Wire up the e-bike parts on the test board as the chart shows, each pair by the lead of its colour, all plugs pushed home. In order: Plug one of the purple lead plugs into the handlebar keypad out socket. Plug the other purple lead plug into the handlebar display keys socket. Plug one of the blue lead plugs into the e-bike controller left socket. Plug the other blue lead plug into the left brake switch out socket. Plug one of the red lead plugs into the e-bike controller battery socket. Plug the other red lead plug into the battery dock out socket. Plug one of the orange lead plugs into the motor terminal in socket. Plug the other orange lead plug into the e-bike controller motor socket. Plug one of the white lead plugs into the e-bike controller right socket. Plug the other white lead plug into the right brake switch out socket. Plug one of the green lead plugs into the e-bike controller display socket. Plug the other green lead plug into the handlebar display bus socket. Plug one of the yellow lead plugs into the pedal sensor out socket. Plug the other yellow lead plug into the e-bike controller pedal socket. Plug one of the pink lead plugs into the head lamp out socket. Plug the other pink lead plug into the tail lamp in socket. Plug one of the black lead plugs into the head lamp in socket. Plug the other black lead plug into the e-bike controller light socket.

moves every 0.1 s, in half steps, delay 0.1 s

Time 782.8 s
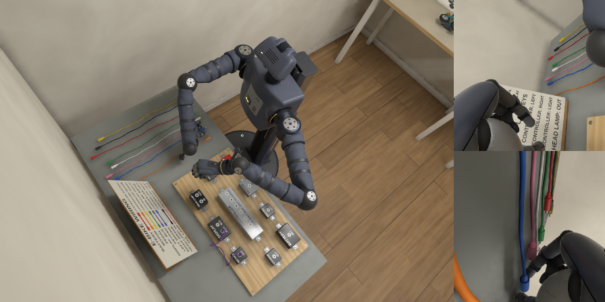C563 R507860462565556551439498579010t514529624i515565626m506544574r490540566l479539559e486786481 L504812377461590478589530465010t515471624i515435625m506457574r490460566l479461559e616790347

hold
R501500502
R501502502
Rt502500500
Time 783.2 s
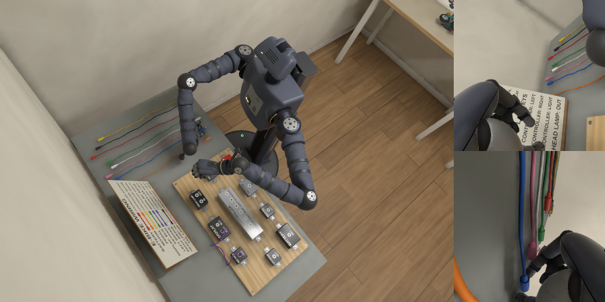C563 R507860462565556551439498579010t514529624i515565626m506544574r490540566l479539559e486786481 L504812377461590478589530465010t515471624i515435625m506457574r490460566l479461559e616790347

hold
R500502500
Ri500499500
Rt502502500i500497500
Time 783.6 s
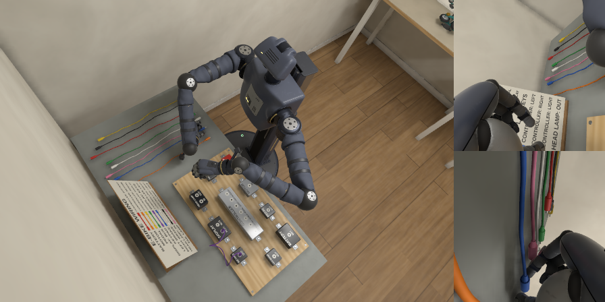C563 R507861462565556551439498579010t514529624i515565626m506544574r490540566l479539559e486786481 L504812377461590478589530465010t515471624i515435625m506457574r490460566l479461559e616790347

Rt502505500i501494500
Rt501505500i501493500
Rt501506500i501493500
Rt501505500i501492499
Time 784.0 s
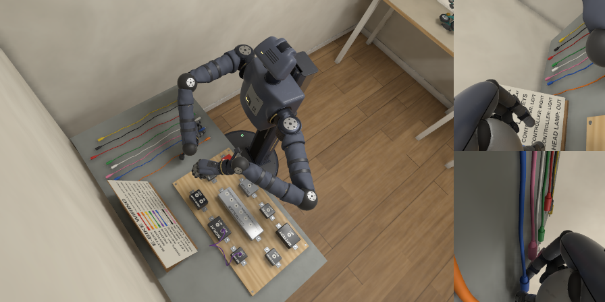C563 R507860462565556551439498579005t514533624i515562626m506544574r490540566l479539559e486786481 L504812377461590478589530465010t515471624i515435625m506457574r490460566l479461559e616790347

Rt501505500i501491499
Ri501491499
Rt501508497i502487496m500500499r500501500l500501500
Rt503519492i504478490m500500497r500501498l500501498
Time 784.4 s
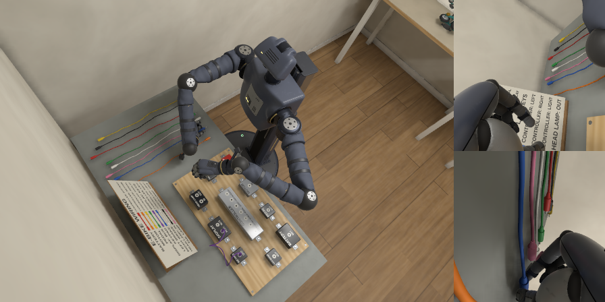C563 R507860462565556551439498579001t514535625i515559627m506544574r490540566l479539559e486786481 L504812377461590478589530465010t515471624i515435625m506457574r490460566l479461559e616790347

Rt504528487i506469484r500500497l501500497
Rm500500497r500500497l501501497
Rt504527488m500500497r500500497l501501497 L500500500
Rm500500497r500500497
